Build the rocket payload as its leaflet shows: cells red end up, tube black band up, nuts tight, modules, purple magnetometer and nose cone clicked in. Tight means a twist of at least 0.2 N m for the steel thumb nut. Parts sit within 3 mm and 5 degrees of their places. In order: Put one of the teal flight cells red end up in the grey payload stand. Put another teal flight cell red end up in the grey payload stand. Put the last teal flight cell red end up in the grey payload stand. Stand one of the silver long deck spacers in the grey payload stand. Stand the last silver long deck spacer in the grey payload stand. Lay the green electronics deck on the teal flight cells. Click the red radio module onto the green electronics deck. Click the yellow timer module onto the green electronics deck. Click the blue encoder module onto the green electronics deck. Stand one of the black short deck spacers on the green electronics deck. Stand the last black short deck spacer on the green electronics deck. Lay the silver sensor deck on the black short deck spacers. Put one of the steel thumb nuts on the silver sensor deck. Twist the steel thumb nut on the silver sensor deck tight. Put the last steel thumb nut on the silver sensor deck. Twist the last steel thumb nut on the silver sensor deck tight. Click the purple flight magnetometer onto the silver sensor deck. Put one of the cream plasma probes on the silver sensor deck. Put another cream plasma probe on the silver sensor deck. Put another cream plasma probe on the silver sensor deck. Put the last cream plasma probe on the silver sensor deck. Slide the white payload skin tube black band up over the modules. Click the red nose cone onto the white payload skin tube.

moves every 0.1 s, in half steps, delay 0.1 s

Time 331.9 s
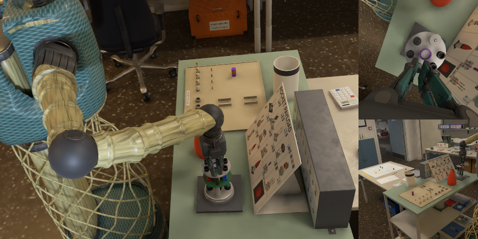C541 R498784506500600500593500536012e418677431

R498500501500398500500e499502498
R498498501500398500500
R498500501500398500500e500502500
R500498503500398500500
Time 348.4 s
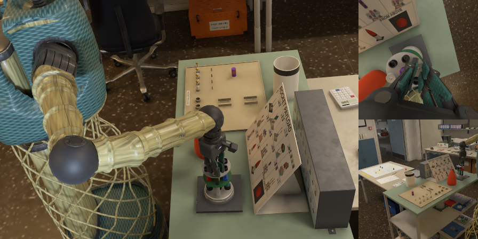C541 R498785507500600500421500438012e418681430

R497514500500606500500
R497514500500606500500
R499514498500602500500
R499514498500572500500
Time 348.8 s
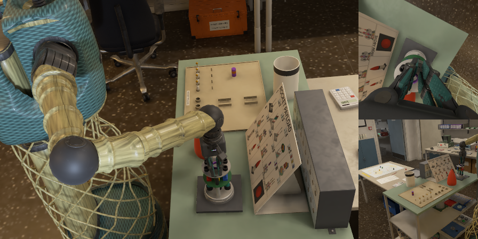C541 R498785507500600500400500510012e418682430

hold
hold
R499514498501504502500
hold
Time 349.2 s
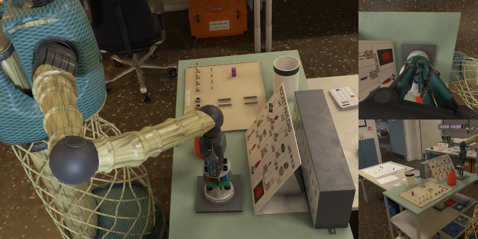C541 R498785507501600500405501530012e418682430

R499514498501502502522
R498506497
R498496497498500501500
R502492499498468501500e499504498
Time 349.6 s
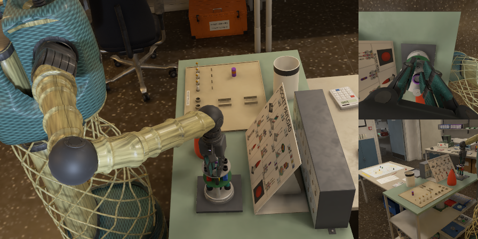C541 R498785507500600500405500531034e417682430

R500492503500428500500e496504498
R498498504500406500500e500500500
R498498501500398500500
R500500500501398502500
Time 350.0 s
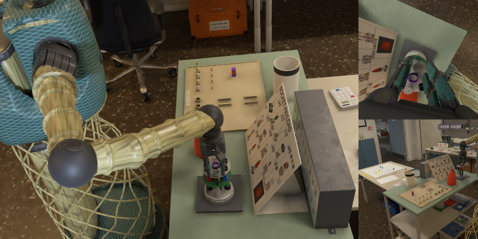C541 R498784507500600500405500468034e416683429

R501500502501398502500
R501500502500400500500e504498502
R498500501500400500500
R498500501500398500500
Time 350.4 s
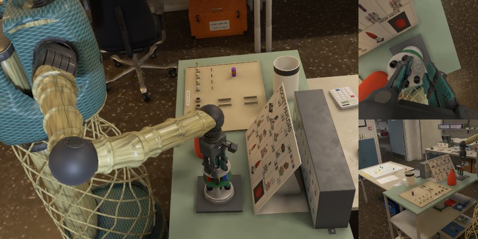C541 R498785507500600500445500416034e417682430

R500498503500398500500
R498498501500398500500e496502498
R498500501500398500500
R498500501500400500500
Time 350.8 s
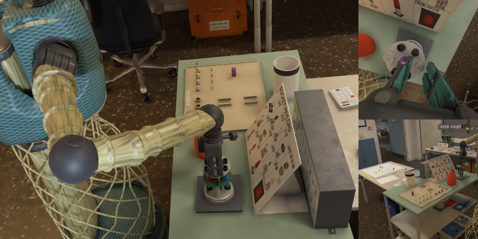C541 R498785507500600500519500402034e417681430

R501498502500400500500e499500498
R501498502500398500500
R498500501500398500500
R498500501500398500500
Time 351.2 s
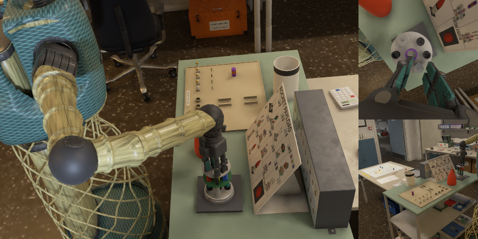C541 R498784507500600500581500441034e417681430

R500498497500410500500e495506497
R499498486500440500500
R497502477500470500500
R498500484
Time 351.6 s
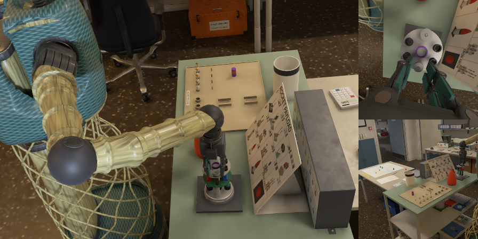C541 R498784504500600500600500493034e414684429

R499500496
hold
hold
R498498504500500500500
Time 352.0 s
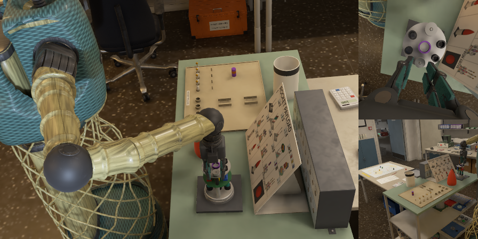C541 R498785503500600500600500495034e414684428

hold
hold
hold
hold
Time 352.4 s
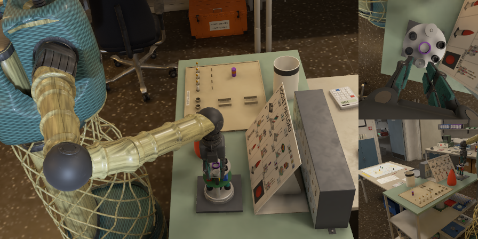C541 R498785503500600500600500495034e413685428

hold
R500504500
R502512496
R502512496
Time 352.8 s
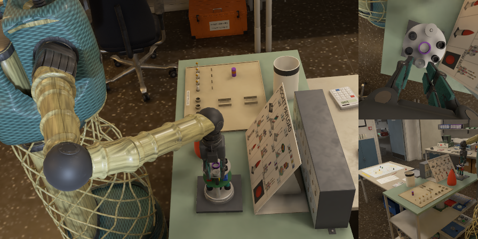C541 R498785503500600500600500495034e414684428

R500508500
hold
R500500503
hold
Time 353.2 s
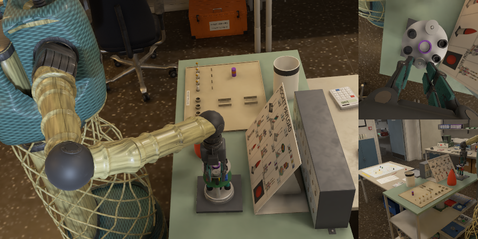C541 R498787503500600500600500495034e414684429

hold
R498500501500500500466
hold
hold
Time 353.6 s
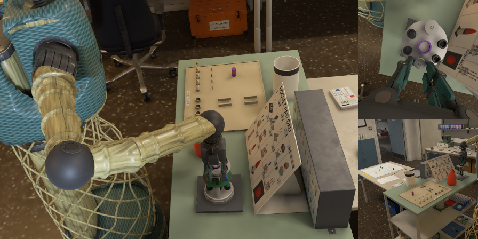C541 R498787503500600500600500495023e414684429

hold
hold
hold
R498498501500510500500
R498498501500520500500
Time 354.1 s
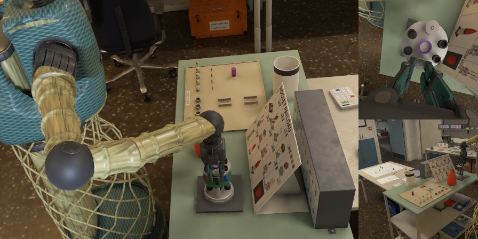C541 R498787503500600500600500494023e414684428

R498498501500522500500
R497498502500524500500
R497498502500526500500
R498498504500524500500
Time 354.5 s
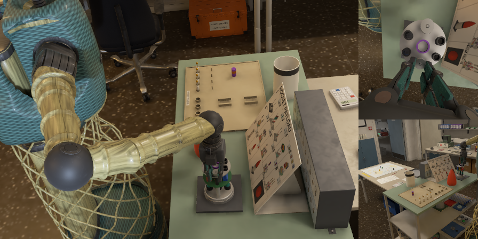C541 R497787503500600500598500478022e414685428

R500498503500518500500
R500498503500512500500
R500498503500510500500
R500498503500510500500
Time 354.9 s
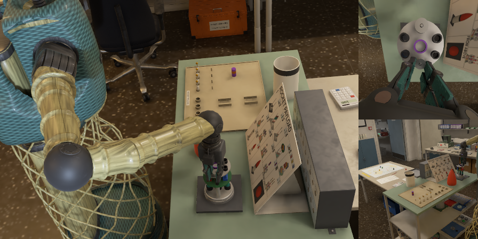C541 R497787503500600500595500468022e414685428

R500498503500510500500
R500498503499510498500
R500498503499510498500
R500498503500510500500
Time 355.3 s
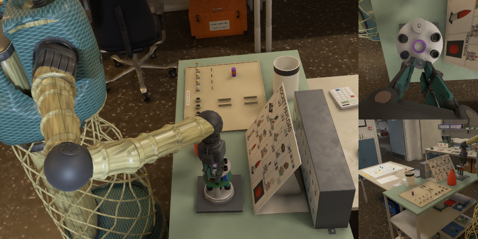C541 R497787503500600500592500462022e414685428

R500498503500510500500
R501498502500498500500
R501498502500494500500
hold
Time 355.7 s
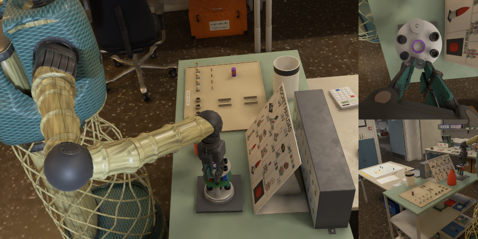C541 R497787503500600500592500460022e414684428

hold
hold
R498498501500498500510
R498498501500498500509
hold
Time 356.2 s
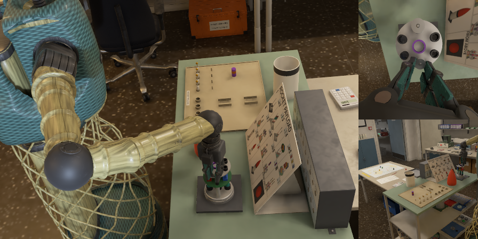C541 R497787503500600500592500461030e414684428

hold
hold
R501500502
hold
hold
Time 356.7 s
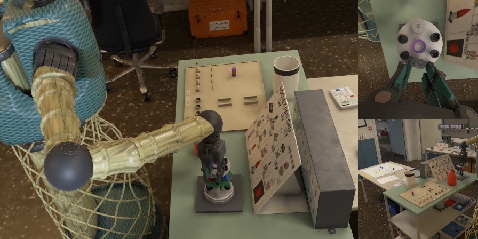C541 R497787503500600500592500461032e414684428

hold
R498498501500500500469
hold
hold
hold
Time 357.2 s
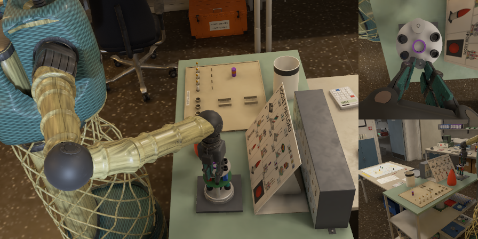C541 R497787503500600500592500461023e414684428

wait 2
R498500501500506500500
R498500501499510498500
R498500501499512498500
R498500501500512500500
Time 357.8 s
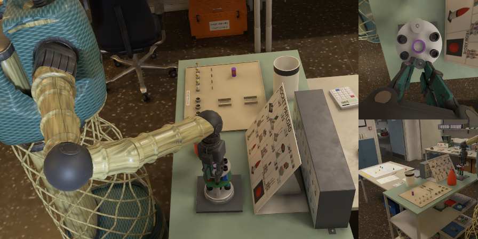C541 R496787503500600500591500458022e413685428

R498500501500512500500
R498500501500510500500
hold
hold
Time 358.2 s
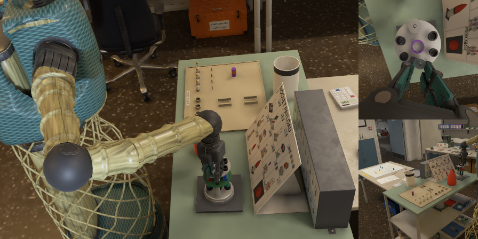C541 R496787503500600500588500453022e413685428

R498500501500504500510
R498500501500504500509
hold
hold
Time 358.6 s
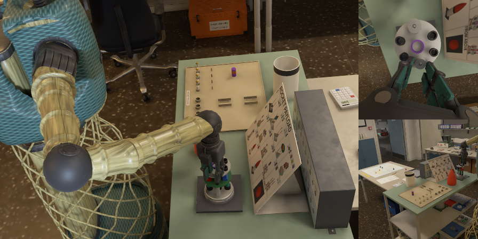C541 R496787503500600500588500452032e413685428

hold
hold
R501484502
R500466503
R500450510
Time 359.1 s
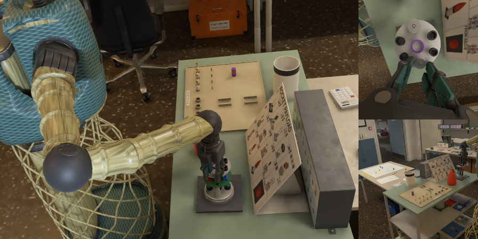C541 R496785503500600500587500452032e411686427

R502444522
R508452549e541444523
R515464580e576410544
R517478602e598402563
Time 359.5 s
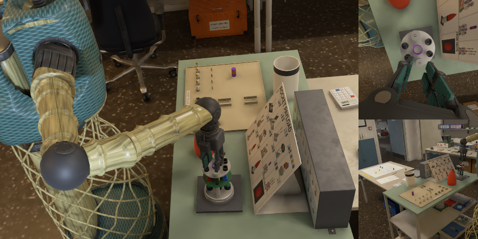C541 R498775510500600500587500452032e419675432

R515484613e604412573
R515492616500498500500e605428580
R515498616e600442584
R517504612e596454590
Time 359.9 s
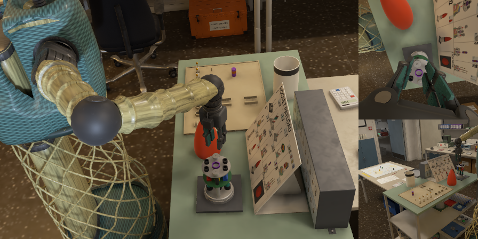C541 R501772534500600498588499452032e442658450

R518504610e591464589
R518506613e586474590
R517508614e583482595
R515510613e577486597
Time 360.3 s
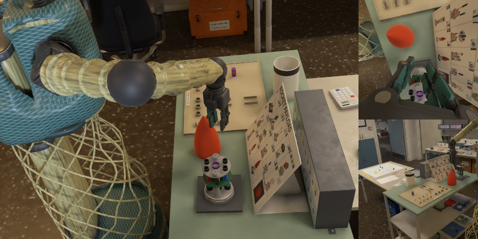C541 R505773558500600499588500453032e462651470

R518510613e571492599
R518512613503498500500e567498600
R518514613e562502601
R518514613e558506602
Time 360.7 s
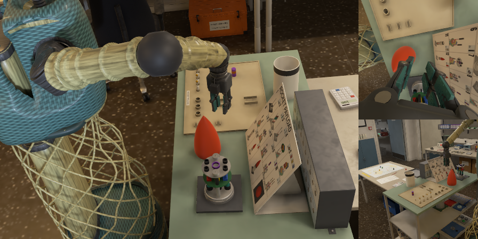C541 R509776583499600499588500453032e477649493

R518516613e552510601
R518518610e548514602
R518518610e542518602
R520518612500498497500e538522600
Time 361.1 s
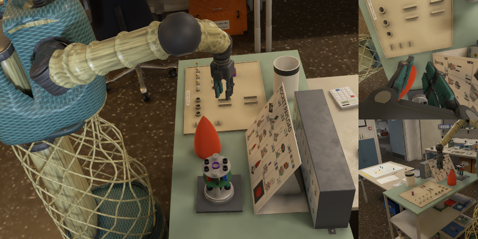C541 R512779607499600499588501453032e488652515

R518520613e535526602
R518520613e529526602
R518522610e524530598
R517524609e521536598
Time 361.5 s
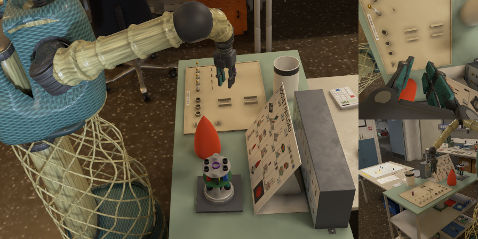C541 R516784631500600499589500454032e494658538

R518524610e517538599
R520526609502498499500e513540597
R518528610e509544598
R518528610e505546596
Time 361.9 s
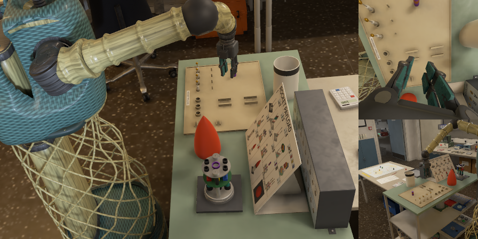C541 R520789655499600499589500455032e497667559

R519532608e500550597
R518534606e496554598
R519536608e490556597
R519540605e486562595
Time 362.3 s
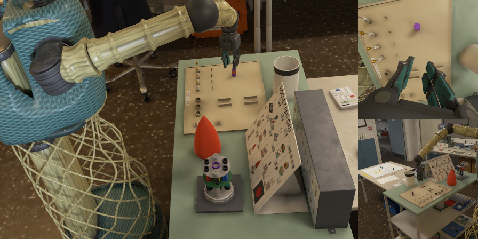C541 R524797681499600499589501455032e497679581

R517544602e482568596
R515548590500498497500e477568584
R513546574e477564571
R509540547
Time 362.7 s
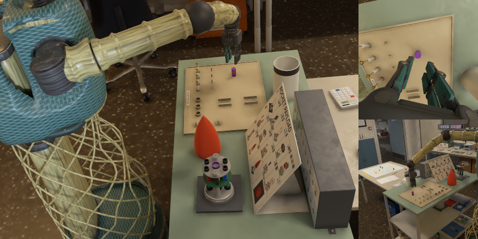C541 R526805699499600499590501456032e492694599

R507530522
R505520506
R502510503
R503504500502500499500
